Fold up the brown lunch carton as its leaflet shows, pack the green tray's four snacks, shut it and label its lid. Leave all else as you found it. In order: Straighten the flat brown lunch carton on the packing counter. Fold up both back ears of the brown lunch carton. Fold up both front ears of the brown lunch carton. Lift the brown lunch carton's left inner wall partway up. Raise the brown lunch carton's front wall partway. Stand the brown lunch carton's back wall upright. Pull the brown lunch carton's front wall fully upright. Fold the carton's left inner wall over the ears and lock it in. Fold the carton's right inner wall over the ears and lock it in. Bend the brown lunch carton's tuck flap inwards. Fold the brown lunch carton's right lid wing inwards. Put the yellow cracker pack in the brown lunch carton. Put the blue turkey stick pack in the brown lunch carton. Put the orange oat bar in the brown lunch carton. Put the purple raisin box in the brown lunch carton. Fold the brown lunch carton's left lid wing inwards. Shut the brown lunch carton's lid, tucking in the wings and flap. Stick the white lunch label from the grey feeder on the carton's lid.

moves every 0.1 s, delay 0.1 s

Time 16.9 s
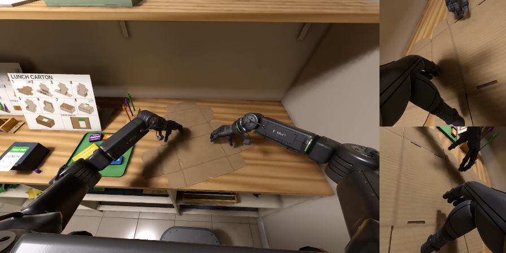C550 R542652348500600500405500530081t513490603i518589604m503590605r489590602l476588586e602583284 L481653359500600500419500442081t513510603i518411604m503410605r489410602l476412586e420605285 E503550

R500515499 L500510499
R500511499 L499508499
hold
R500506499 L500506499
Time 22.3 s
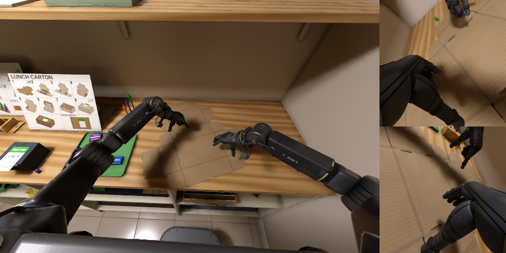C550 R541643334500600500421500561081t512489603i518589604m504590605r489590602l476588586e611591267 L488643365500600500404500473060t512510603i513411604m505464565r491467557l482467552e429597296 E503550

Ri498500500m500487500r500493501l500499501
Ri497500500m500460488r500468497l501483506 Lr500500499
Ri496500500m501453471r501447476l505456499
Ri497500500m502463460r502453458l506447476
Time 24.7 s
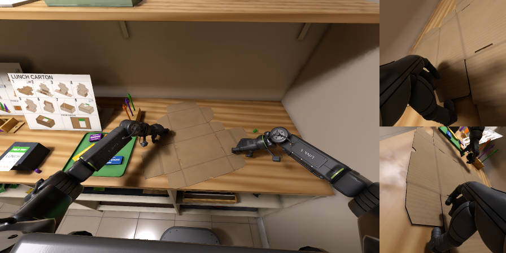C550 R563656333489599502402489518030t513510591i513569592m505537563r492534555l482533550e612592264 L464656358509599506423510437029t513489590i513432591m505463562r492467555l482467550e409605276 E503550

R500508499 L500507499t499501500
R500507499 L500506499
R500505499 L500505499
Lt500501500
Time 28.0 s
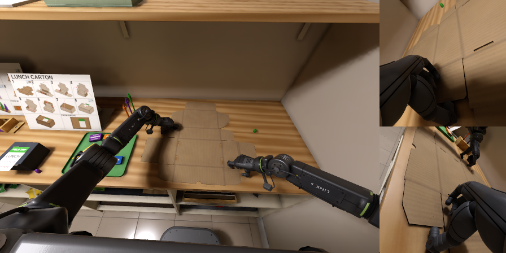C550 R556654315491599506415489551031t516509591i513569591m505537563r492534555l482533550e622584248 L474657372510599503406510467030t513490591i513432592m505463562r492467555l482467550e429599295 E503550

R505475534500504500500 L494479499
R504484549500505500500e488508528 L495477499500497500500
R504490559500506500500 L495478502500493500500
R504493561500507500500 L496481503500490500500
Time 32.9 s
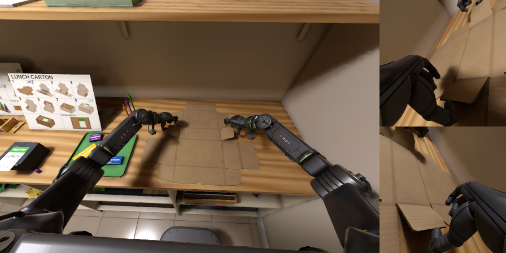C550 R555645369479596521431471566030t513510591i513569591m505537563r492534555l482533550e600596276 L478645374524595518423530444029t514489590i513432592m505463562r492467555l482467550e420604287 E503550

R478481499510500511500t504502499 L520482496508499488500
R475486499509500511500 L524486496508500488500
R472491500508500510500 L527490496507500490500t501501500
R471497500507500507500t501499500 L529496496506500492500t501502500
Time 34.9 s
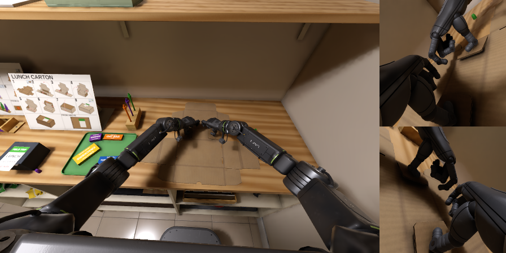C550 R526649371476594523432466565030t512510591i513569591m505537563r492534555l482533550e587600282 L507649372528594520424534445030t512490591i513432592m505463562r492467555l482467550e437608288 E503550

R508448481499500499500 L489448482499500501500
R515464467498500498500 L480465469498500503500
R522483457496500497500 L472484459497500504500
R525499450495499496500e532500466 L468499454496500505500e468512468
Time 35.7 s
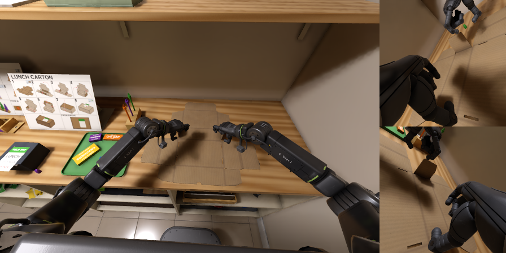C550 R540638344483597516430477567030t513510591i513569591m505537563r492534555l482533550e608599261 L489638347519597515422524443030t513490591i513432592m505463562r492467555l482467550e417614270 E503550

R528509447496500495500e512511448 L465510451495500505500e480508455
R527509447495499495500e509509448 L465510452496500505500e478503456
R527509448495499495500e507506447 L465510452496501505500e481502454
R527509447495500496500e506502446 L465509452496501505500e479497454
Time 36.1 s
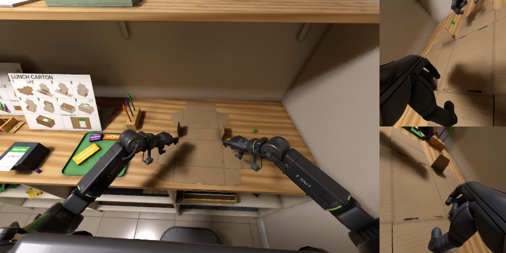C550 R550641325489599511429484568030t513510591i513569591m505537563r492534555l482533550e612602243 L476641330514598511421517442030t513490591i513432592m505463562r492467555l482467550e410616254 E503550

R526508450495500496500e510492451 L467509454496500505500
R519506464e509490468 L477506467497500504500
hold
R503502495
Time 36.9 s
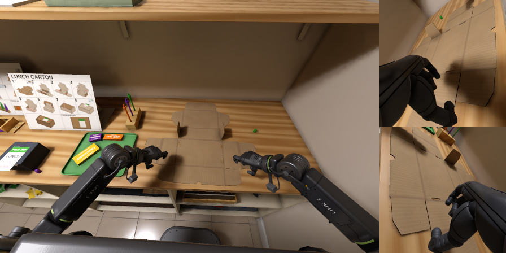C550 R557643312493599507428490569030t513510591i513569591m505537563r492534555l482533550e615600230 L467643318509599507420511441030t513490591i513432592m505463562r492467555l482467550e403614242 E503550

hold
R500511499 L501511498
R501523499 L502523498
R501531498500499501500 L502531497
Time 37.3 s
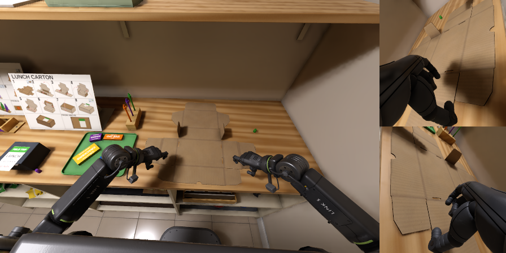C550 R558646312493599507428490569030t513510591i513569591m505537563r492534555l482533550e614601230 L468647318509599507420511441030t513490591i513432592m505463562r492467555l482467550e404614241 E503550

R500531497 L503531497
R500525498 L502525498
R500519498 L501518498
R500513499 L500512499500500501500
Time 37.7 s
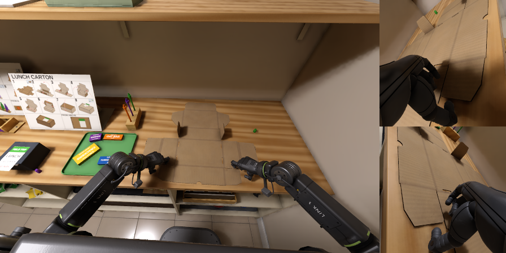C550 R558656312492599507428489568030t513510591i513569591m505537563r492534555l482533550e611604229 L469656318509599507420511441030t513490591i513432592m505463562r492467555l482467550e407616239 E503550

R499509499 L500509499
R495505499 L504505499
R491502500 L508502498
R489502500 L511502499
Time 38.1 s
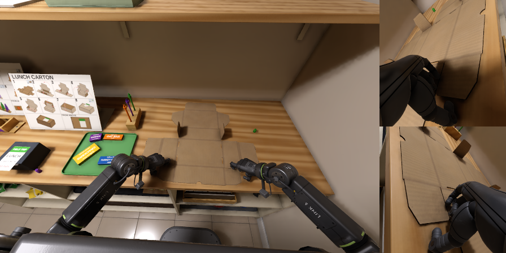C550 R557658312492599507428489568030t512510591i513569591m505537563r492534555l482533550e610606229 L470658318508599507420510441030t512490591i513432592m505463562r492467555l482467550e408617240 E503550

R490501501t501500500 L510501499t501500500
R493499500e499501502 L507499499
R495496500 L504496499500500499500
R497492500501500502500t504502500 L502493500501500497500t504499500
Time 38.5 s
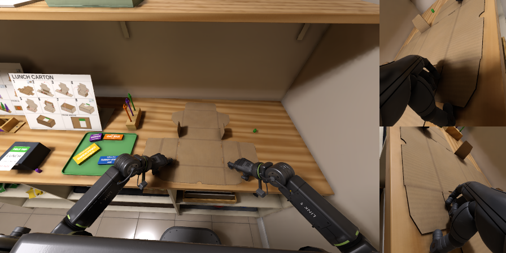C550 R555658312493599507427490568032t510508591i513569591m505537563r492534555l482533550e609607230 L472658317507600506420510441032t510492591i513432592m505463562r492467555l482467550e410618240 E503550

R499488500503501503500 L501489499502500496500e494496498
R499485498505501505500t505503499 L501485498504500494500t505497499e492495496
R498483497506501506500t505503499 L501483497505499493500t505497499
R495481497506500507500 L503480497506499492500t505497499
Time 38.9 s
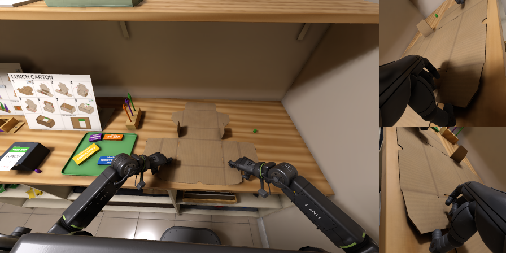C550 R555653312488599512428483568031t511509591i513569591m505537563r492534555l482533550e611604227 L472654317513599510420517442031t511491591i513432592m505463562r492467555l482467550e407617238 E503550

R493479498507500508500t505503498 L506479498506499491500t506497499
R490477499508500509500t505503498 L510478497507500490500
R487477499510500510500 L513477497508500489500t506497499
R482479499510500511500t505502499 L517479496508500488500t505497499
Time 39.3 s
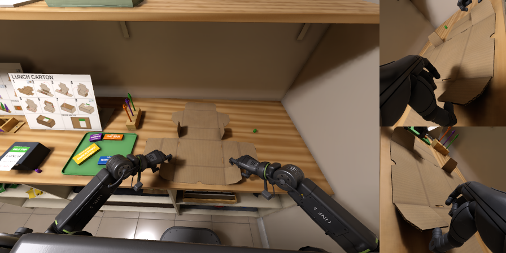C550 R552645312479595521430470565029t513511590i513569591m505537563r492534555l482533550e613602225 L474646317524595518423530444029t512489591i513432592m505463562r492467555l482467550e406616235 E503550

R479482499510501511500e496503492 L521481496508500487500t505498499
R475486499509501511500t504499500e492507493 L524486496508500488500t505500499
R473490500508500510500 L527491496507500489500
R471496500506500507500t503497500 L529497497505499492500t504503500e518510494
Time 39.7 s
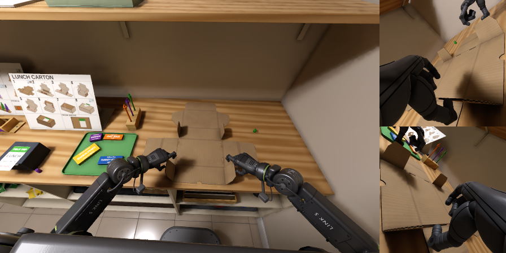C550 R544639313468589531435455561026t514514590i513569591m505537563r492534555l482533550e611604223 L482639317536589527428545448026t514486589i513432592m505463562r492467555l482467550e409618232 E503550

R470503500504500505500t502496500 L529503497503499495500
R470509501501500501500t501494501 L529509497501500499500t502507501
R471511502499500499500t500495500 L528510498499500502500t500505500
R473512502496500496500t499497500 L527512498496500505500t498504500e536516501
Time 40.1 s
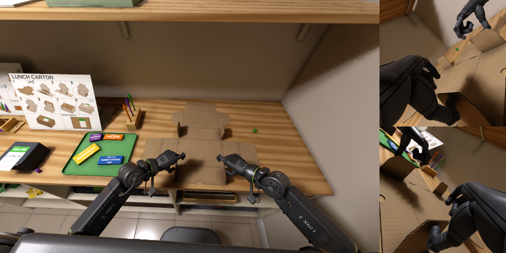C550 R534641313465588533436452560030t516510591i513569591m505537563r492534555l482533550e602612222 L493641316538588528429548448030t517490591i513432592m505463562r492467555l482467550e418622231 E503550

R475515502494500493500e463526505 L525515498495500507500e541516500
R478518502493500492500t498498500e459525504 L522518499494500508500t498501500e540513501
R481520502493500492500t498499499e458523502 L519520499494500508500t498501499e537510501
R485520501495500495500e464517499 L514520499496500506500t498500499
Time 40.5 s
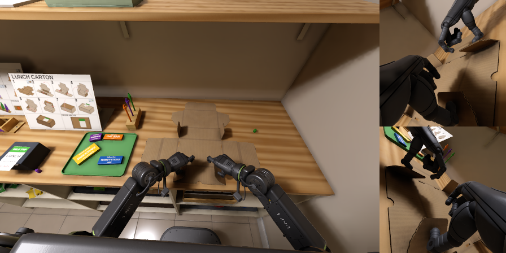C550 R526648314473593526432463564032t514508591i513569591m505537563r492534555l482533550e588621224 L500648315530593522425538445032t514492591i513432592m505463562r492467555l482467550e431627232 E503550

R488519500t499500499 L510520499
R492517499t499501499 L506517499t499499499
R495514499 L504514499
R498509499 L502508499
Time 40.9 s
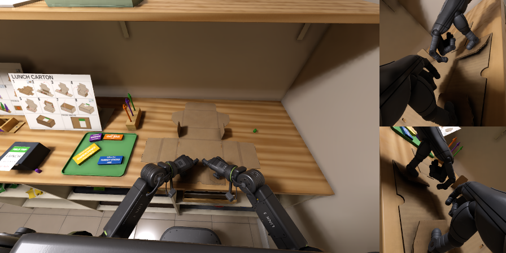C550 R523654314475594523432465564031t512509591i513569591m505537563r492534555l482533550e582624223 L503654315528594520424534445030t512490591i513432592m505463562r492467555l482467550e435628232 E503550

R499502499 L501502499
R500488501t502499500 L501484501
R500472502500500500500e493503501 L500464502500500500500
R500458503500500499500t502499500e489504505 L493449503500501501500t502501500
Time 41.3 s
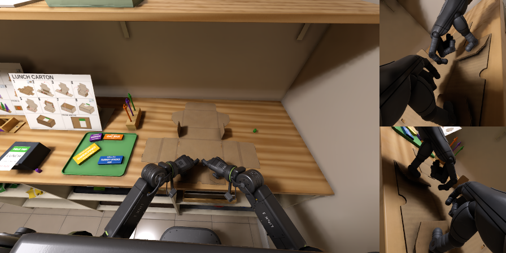C550 R523650314475594523432466564030t513510591i513569591m505537563r492534555l482533550e581624223 L504649315527594520424534445030t512490591i513432592m505463562r492467555l482467550e436628232 E503550

R501454504499498498500e492504514 L484448505500502502500
R502459511498494496500e501502532 L469460511500504504500t501500500
R504468520497490494500e511498548 L457476518500506506500
R504480527496488493500t499500500e518492557 L449489523500507507500
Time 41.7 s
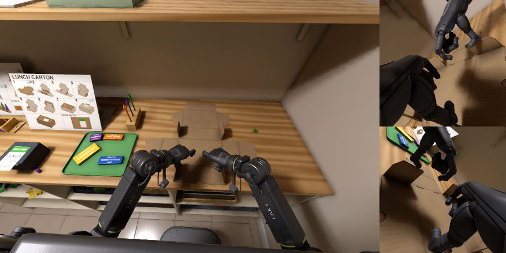C550 R524636318478595520426470561030t513510591i513569591m505537563r492534555l482533550e580625233 L494634319524595519420531448030t513490591i513432592m505463562r492467555l482467550e431627241 E503550

R505489530496487492500e518487557 L447496524500508508500
R505495529496487492500e518482554 L447498523500508508500e453478526
R504498526496486492500e517479551 L446499523500508508500e451473526
R501502523496486492500e515477548 L447502524500508508500e456472524
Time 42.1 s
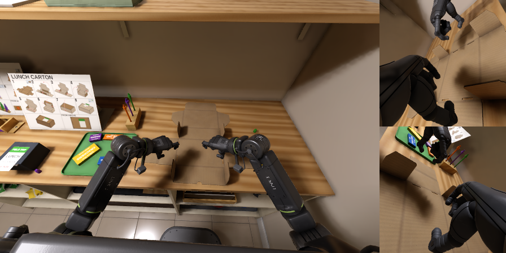C550 R525634327485598512415481549030t513510591i513569591m505537563r492534555l482533550e587619252 L476634327516597517413522456030t513490591i513432592m505463562r492467555l482467550e415620249 E503550

R498506520496486492500e510478544 L448508526500508508500e465473523
R493512516495487492500e505480539 L453516528501508509500e475477522
R489516513495487492500e500482536 L456522530501508509500e479477524
R485519509496487492500e495483533 L460527531501508509500e487481525
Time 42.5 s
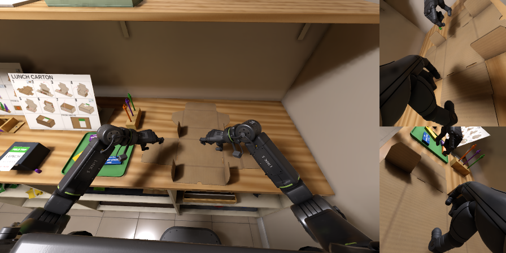C550 R524637334493600504406492535030t513510591i513569591m505537563r492534555l482533550e589612266 L458639337508598516407513466030t513490591i513432592m505463562r492467555l482467550e404611257 E503550

R485519507496487493500e492485530 L462527529500507508500
R489514504498491495500e493490520 L475519520500505505500
L488509509
hold
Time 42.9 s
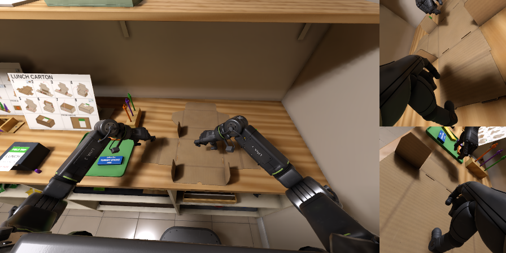C550 R520643335500600500403500523030t513510591i513569591m505537563r492534555l482533550e587608274 L448646345503599515404507472030t513490591i513432592m505463562r492467555l482467550e403607263 E503550

L501499498501500501500
L501499498
hold
hold
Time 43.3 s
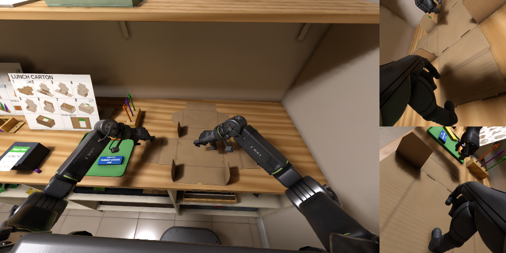C550 R520643336500600500403500523030t513510591i513569591m505537563r492534555l482533550e587608274 L448646345502599516404507472030t513490591i513432592m505463562r492467555l482467550e403607263 E503550

Rt500500501i500501502
Rt501497506i500505507m500500509r500499504l500499501
Rt502491511i502513512m499512528r499500519l501497511
Rt500484511i504516510m498537540r497523542l499508532
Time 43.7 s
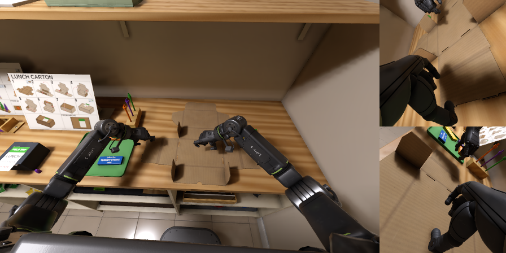C550 R520643336500600500403500523037t513506597i513575599m505537573r492532561l482532552e587608274 L448646345502599516404507472030t513490591i513432592m505463562r492467555l482467550e403607263 E503550

Rt500484507i504512506m499549533r497550542l495535540
Rt501489503i503505502m499542516r499551527l493553526
Rt500496500i502503500m500521501r500533507
Rt499498500m500509499r501514499l499523496
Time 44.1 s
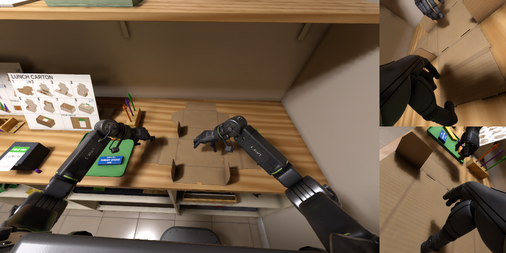C550 R520643336500600500403500523081t514490604i517588605m503586606r489582603l476577591e587608274 L448646345502599516404507472030t513490591i513432592m505463562r492467555l482467550e403607263 E503550

Rr500508499l500511495
R501509499e501499501 L501506499
R501527500499500500500e501499501 L501519498500499500500
R501535500e499501500 L501528498
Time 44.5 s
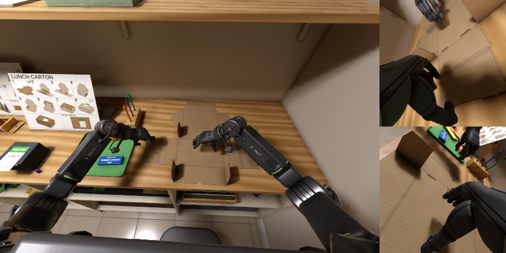C550 R520646336500600500403500523081t513490603i518589604m503590605r490590602l476588586e588608274 L448649345502599516404507472030t513490591i513432592m505463562r492467555l482467550e404608263 E503550

R501531500 L500528498
R501521499 L500522499
R501514499 L500516499
R501509499 L502510499
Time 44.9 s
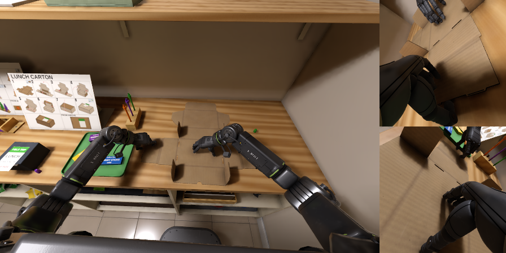C550 R520655336499600500403500523081t512490603i518589604m504590605r490590602l476588586e587609274 L448657345502599516404507471030t513490591i513432592m505463562r492467555l482467550e406610262 E503550

L505505499
R500507499 L508502500
Rm500499502 L510501500
L509499499500500499500i500499500
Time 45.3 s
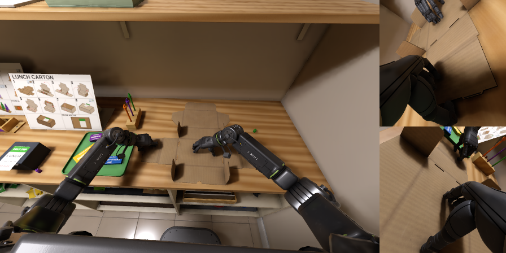C550 R520655337498600501403498523081t512489603i518589604m504590604r490590602l476588586e586609274 L450658346502599516404507471030t513490591i513432591m505463562r492467555l482467550e407611264 E503550

L506496499500500497500t499500500
L504492500500500495500t500498500
Rm499501502 L503488500499500493500
L502485500499500490500t501497499
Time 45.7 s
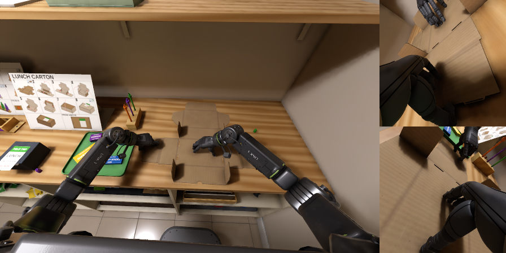C550 R520655337498600501403498523081t513488603i518589604m504588604r490590602l476588586e587609274 L451656345507598516405511471033t512493592i513431591m505463562r492467555l482467550e407611263 E503550

Rt500502501m499502502 L503481500499500487500t501496498
L504478500499500483500
L506476500499500480500t502495497
L510476500499500481500
